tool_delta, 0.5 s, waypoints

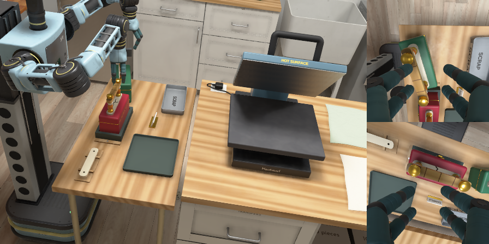R -191 816 1313, 0 100 0, -19 0 98, 36, tips 19 -26 131, 19 26 131, -19 26 131, -19 -26 131. L -182 836 1638, 0 100 0, 99 0 -13, 44, tips 19 30 131, 19 -30 131, -19 -30 131, -19 30 131. Base. Camera 1090, 5 61 79, 100 -9 0

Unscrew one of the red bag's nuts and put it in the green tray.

R518472541500500500501t500500500i500500500m500500500r500500500 L500500500500500500501t500500500i500500500m500500500r500501500 B500500500
